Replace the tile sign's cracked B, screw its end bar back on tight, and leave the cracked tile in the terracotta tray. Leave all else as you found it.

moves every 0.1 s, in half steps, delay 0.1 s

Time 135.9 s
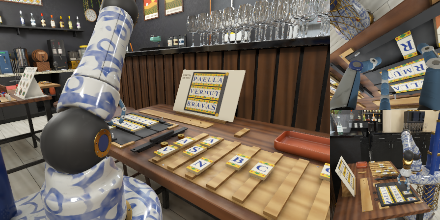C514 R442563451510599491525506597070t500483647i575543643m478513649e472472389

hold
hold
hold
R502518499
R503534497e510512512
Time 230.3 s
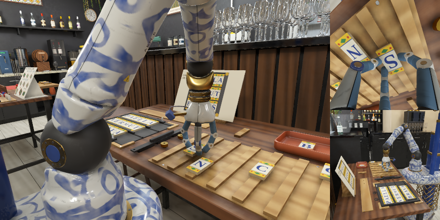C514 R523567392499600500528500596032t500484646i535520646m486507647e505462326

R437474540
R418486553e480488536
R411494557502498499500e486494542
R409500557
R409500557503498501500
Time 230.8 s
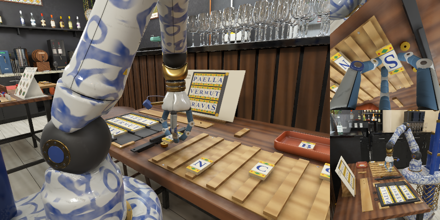C514 R502562406500600501527499596032t500484646i535520646m486507647e497458335

R409500559501498502500
R408498560501498502500
R408498560
R409500557503498501500e497512564
R413504558e500518567
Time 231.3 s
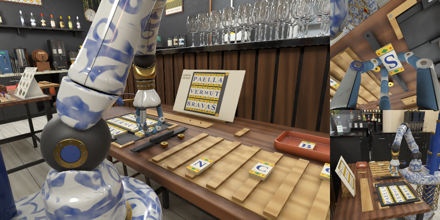C514 R480562419500600500526500597032t500484646i535520646m486507647e495458348

R420510554503498501500e495520566
R441522539e497520557
R465530523
R486520510
hold
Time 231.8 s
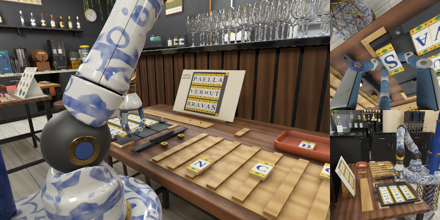C514 R465567429499600500525500597032t500484646i535520646m486507647e494463364

R500500500
hold
hold
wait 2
R500508500500498500500
R501514502
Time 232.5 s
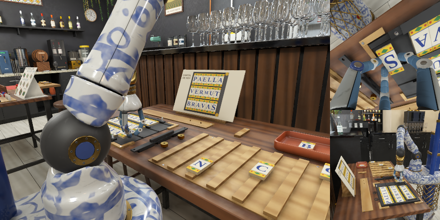C514 R464568430499600501525499597032t500484646i535520646m486507647e494464365

R501516502500498500500
R500512500
R500508500
hold
hold
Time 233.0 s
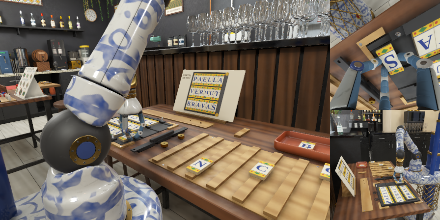C514 R465571430499600501524499597032t500484646i535520646m486507647e495465367

hold
Rt500501500i515509500m502502500
Rt500502500i525515498
Rt500502501i528516497m503502500
Rt500500501i511506498m501500500
Rt500499500i494496501m499499500
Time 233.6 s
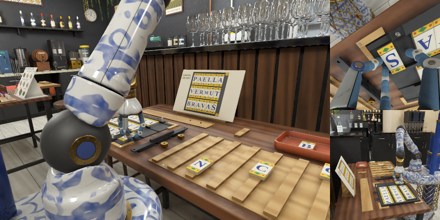C514 R464571430499600501524499597047t500486647i556532645m488509647e495465367

Ri487493502m498498500
Ri490494502
Rm499500500
hold
Ri499500500
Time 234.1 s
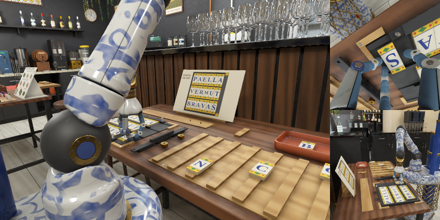C514 R464571430499600501524499597041t500485647i547527647m486507647e495465367

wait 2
Ri489494500
hold
Ri491495500
hold
Ri497498500m501500500
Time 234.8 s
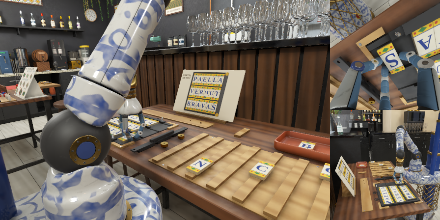C514 R464571430499600501524499597034t500485647i538522647m486508647e495465367

Ri495497500
Ri494496499
Ri493496499m502501500
Rt500501499i493496498m503501499
Rt500502499m504502499
Ri493496498
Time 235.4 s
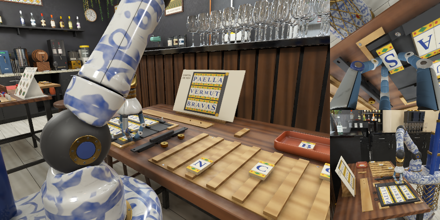C514 R464571430499600501524499597032t500484647i536521647m486507647e495465367

Rt500503499m505502499
hold
R497498499
R497498497500502500500
hold
R499500498
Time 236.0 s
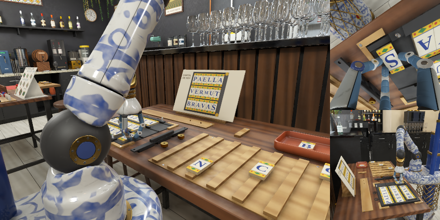C514 R464571430499600501525499597032t500485646i536521646m487508647e494465367

hold
R500500500
Rt500499500i510506500m500499499
Rt500499501i518511499
Rt500498501i525514497m499498499
Rt500499500i509505499m499500500
Rt500501500i497498501
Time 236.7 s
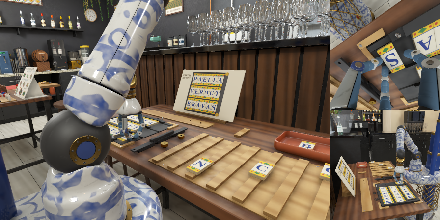C514 R464571430499600501525499597045t500484647i552530646m487507646e494465367

Ri491495502
Ri493496501
hold
hold
hold
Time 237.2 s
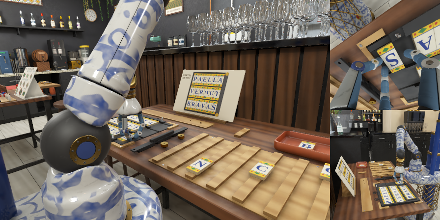C514 R464571430499600501525499597041t500485647i548528647m487507646e495465367

R502498499506500505500
R502498499512500511500
R503500497516500518500
R500500500517500520500
R489500512513500515500
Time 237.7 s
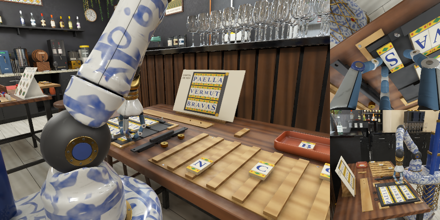C514 R464571430489599511525492596041t500485647i548527647m487507646e498464360

R473500527
R464500538
R461500537
R466498533t500499499e492514534
R471498528e494512527
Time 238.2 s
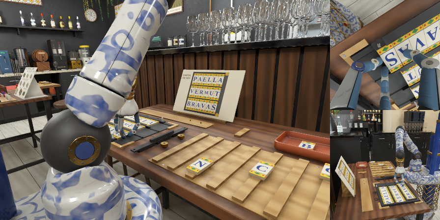C514 R456571437486598513525491596041t500485647i548527647m486507646e497466366

R479500521m500501501e494508521
R486500515m501501501e496504514
Rt500501500
Rt500501501m502501501
R503498497t500502501m503502500
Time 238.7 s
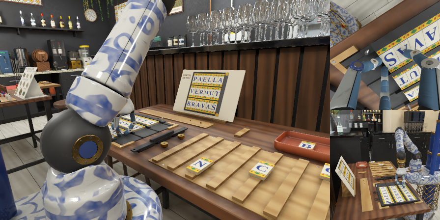C514 R453571441486598513525491596042t500484646i548527647m486507647e496468371

R506498494t500502501m503502499
Rm503502498
R503500497t500500499m501500499
Rt500499499m498499500
hold
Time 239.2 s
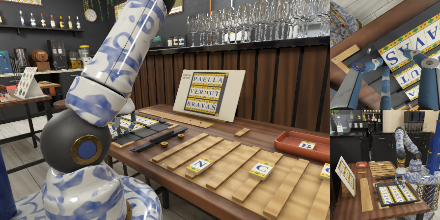C514 R454571440486598514525490596039t500486647i548527647m489509646e496467370

R500496500
R500478500
R506460498500502500500
R524460490497510499500
R550468485495518497500
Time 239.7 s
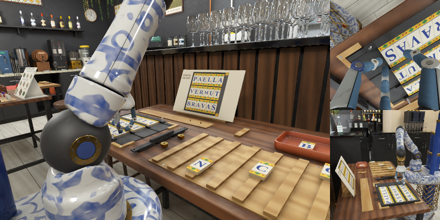C514 R455565440486598514527490596041t500485647i548527647m487508646e496466368

R573482480490526495500
R589492477487532493500e508492470
R599496474487536493500e510494472
R599498474489536493500e507494475
R597498474489536493500e504494480
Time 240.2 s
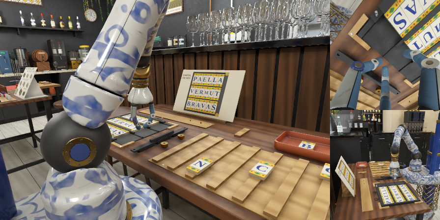C514 R479562433494600507553497585041t500485647i548527647m487508646e497462358

R589498477489534493500e506498486
R571498480490526495500
R550498487492518496500
R527498492497510497500
hold
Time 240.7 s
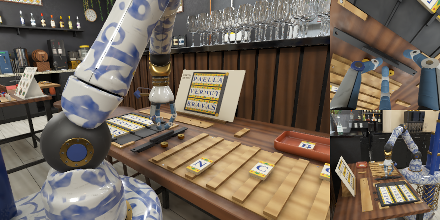C514 R495562429498600501569500572041t500485647i548527647m487508646e498462355

hold
hold
Rt500499500m499500500
Rt500490504i503502501m491504504
R500500500t500469507i511506502m473515507
Rt500452503i518511501m455526503
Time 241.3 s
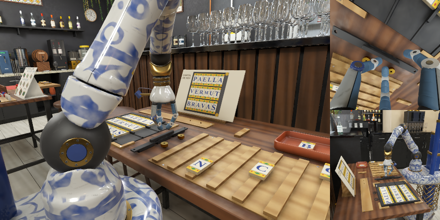C514 R495561429499600501570500571045t500482648i548528647m485509647e498462355

Rt500448496i519511499m453527496
Rt500464493m467519493
Rt500482495
hold
hold
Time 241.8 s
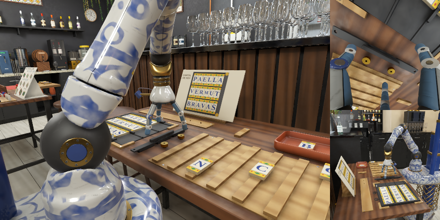C514 R495561429499600501570500571142t500420647i571541647m431540647e498462355

hold
Rt500503500i495497500m505497500
Rt500507500i490494502m512493502
Ri472484506m531482506
Ri469482504m531482503
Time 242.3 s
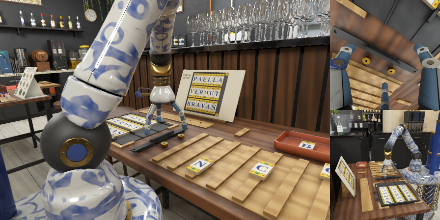C514 R495561429499600501570500571136t500422647i566538648m435537647e498462355

Ri469482501m531482500
Ri470482495m528484496
Ri476486495m522487496
hold
hold
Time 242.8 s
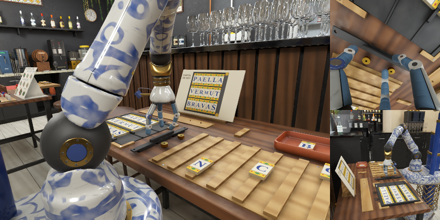C514 R495561429499600501570500571065t500425647i521512649m480512649e498462355

hold
hold
hold
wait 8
R500514500498498501500
R500528500496498501500
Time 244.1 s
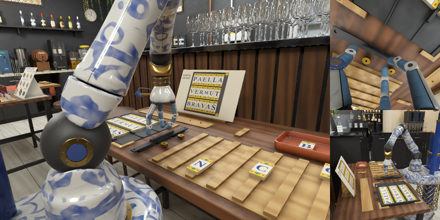C514 R495562429499600501570500572055t500425646i514508647m486508647e498462355

R500530500
R499524498
R499518498
R500516500
R500510500t500498500
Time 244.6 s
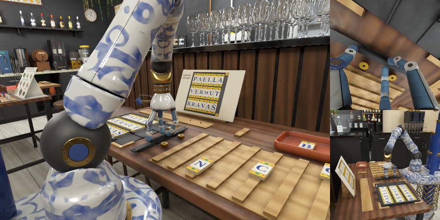C514 R495568429498600499569502572055t500425646i514508647m486508647e501464358

Rt500493500
Rt500492500
Rt500499500m501500499
Rt500513501i497499500m503499500
Rt500515500i495498500m505498500
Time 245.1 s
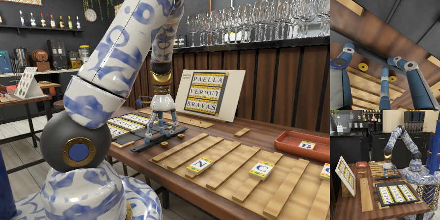C514 R495569429499600500569501572058t500419647i513507647m487507647e501465359

R502502499t500515500i498499500m501500500
Rt500515501i491494495m509494495
Rt500523502i482489488m518489488
Rt500526501i475485481m526485481
Ri475488482m525488482
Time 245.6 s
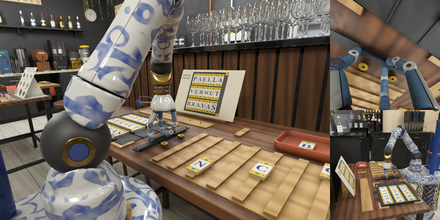C514 R495569428498600500569501572041t500438647i511503645m489503645e501465359

Rt500517500i474491482m526491482
Ri474492483m526492483
Ri474493483m526493483
Ri475494484m525494484
Rt500515500i475495485m525495485
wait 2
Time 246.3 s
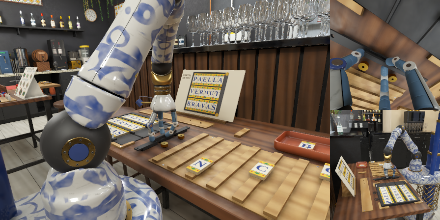C514 R495569428498600499569502572039t500441647i511505645m489505646e501465359

R500494500t500513501i475495485m525495485
R500486500
R500476500502500499500t500511500i473495483m527495483
R498466501505500496500
R486460510506502494500t500509500i474494484m526494484
R471462521506502494500t500508500
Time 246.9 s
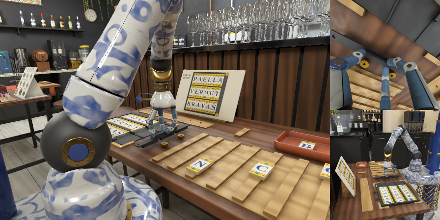C514 R495565429499600501569500572039t500444647i511508646m489508646e499463357

R455478537t500507500i473494483m527494483e488502521
R443492547t500506500
R437500553m527495483
R438502550
R448500541
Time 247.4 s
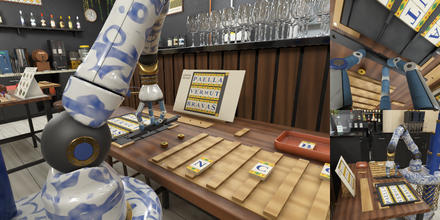C514 R483561438502600503570496571040t500443647i511508646m489508646e495463363

R463500530
R479498515
hold
hold
hold
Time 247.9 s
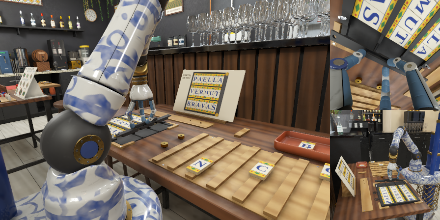C514 R475561445502600503570496571040t500443647i511508646m489509646e493466370

hold
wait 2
R487494512
R476490524
R468488533
R470490530499500503500
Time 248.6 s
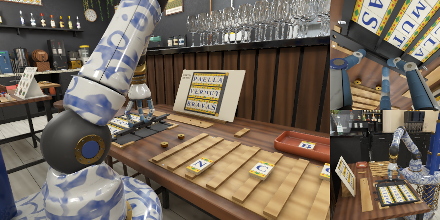C514 R473561448502600503570496571040t500444647i511509646m489509646e492467373

R477498522501500502500
R490508509e504512513
R499508503e507508508
R500508500
hold
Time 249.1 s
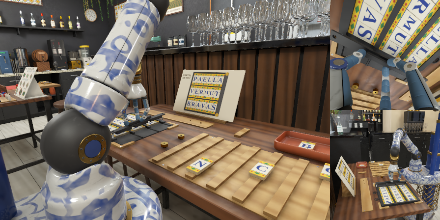C514 R468562452501600503570497571040t500444647i511509646m489509646e492470378

hold
hold
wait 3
R499498496
R500498494
Ri473494484
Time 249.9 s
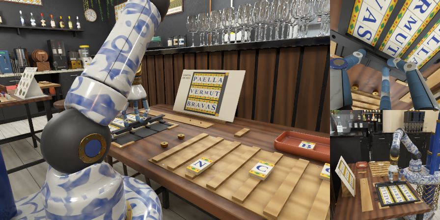C514 R468562452501600503570497571040t500444647i511509646m489509646e492470378

hold
hold
R498502501
R498506501i473494483
R498508501500498500500
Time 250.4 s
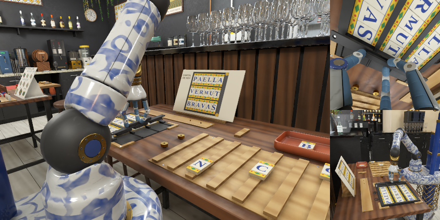C514 R468563452501600503570497571040t500444647i511509647m489509646e492470377

R500506500
R500502500
hold
hold
R500504500498500501500
R503510501497502503500
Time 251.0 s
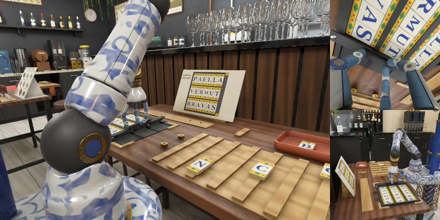C514 R468565452501600503569497572040t500444647i511509646m489509646e492471378

R503510501
R502508499
R500506500498500501500
R500506500
Rm527494484
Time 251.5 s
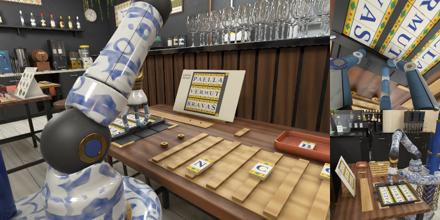C514 R468568452499600501570500571040t500444647i511509646m489509646e493473380

hold
hold
Rt500490499i505503499m495503499
Rt500486498
Rt500484497i505503499m495503499
Rt500493500i506504500m495503500
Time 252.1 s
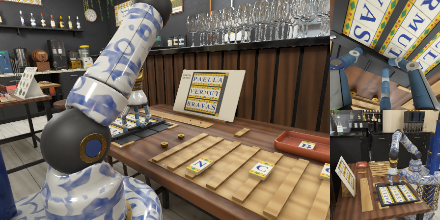C514 R468568452499600501570500571052t500433646i514511645m486511645e493473381

R500502500i509504502m494502501
Rt500500501i510504502m496500501
Rt500497501i511504502m498499501
Ri510504501
Rt500496500i510505501
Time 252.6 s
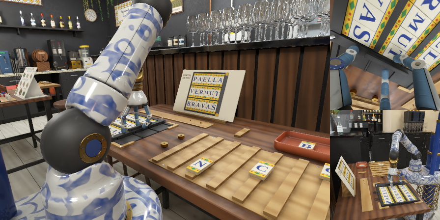C514 R468568452499600501570500571070t500426647i527516647m480512646e493473381

Ri509505500
Ri509505500
Ri509505499
R500496500t500512500i495497499m497501500
R504482499t500520500i489493499
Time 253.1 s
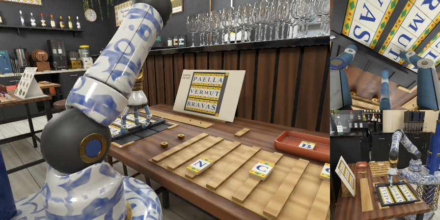C514 R468568452499600501570500571081t500424646i540523647m480512646e493473381

R511466495500498500500t500522500i489494499m498501500
R535466483500488500500t500518500i489494500
R560478469500478500500t500513500i495497500
R577490459498472501500t500512500i496497500e540490452
R585496457498470501500t500512500i497498500e544494451
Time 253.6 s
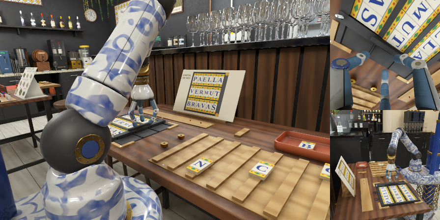C514 R477562448499600501562500578052t500454647i526515647m477513646e495470374

R587500456498470501500t500512500e539496450
R587500456500470500500t500513500e535498450
R586500455500470500500t500505499i493496498m506497498e535500450
R587500456499470498500t500518493i476486487m523487488e534502454
R578500461499472498500t500504500i501501500m499501500
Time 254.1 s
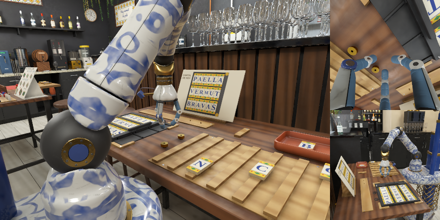C514 R500562436498600501538499592033t500470646i519511646m481511645e505469361

R565502467498476501500t500511497i492495496m508495496
R541512477498486501500t500495503i513508505m487507505
R518518490m491505504
R505514496i510506504
R502506499499500498500
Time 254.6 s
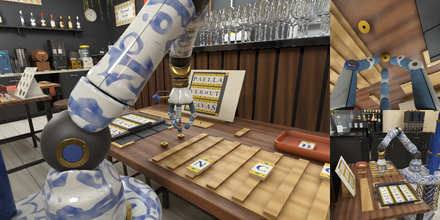C514 R512565430498600501525500597033t500474646i521512646m479512646e511470354

R500500500
Rm499501500
hold
hold
hold
R499518503
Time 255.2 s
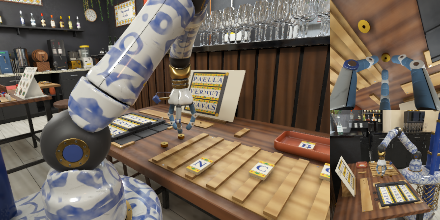C514 R512565430499600501525500597036t500474646i523513647m477513647e511470354

R497534503
R497538503
R498532501
R500518500
hold
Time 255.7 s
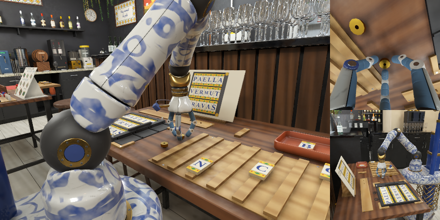C514 R511572431499600501525500597036t500474646i523513647m477513647e513473357

hold
Rt500502500i498498500m503498500
R500500500t500505500i496497500m505497500
Ri495497500
Rt500505500i495498500m505497500
Rt500505500i495498500m505497500
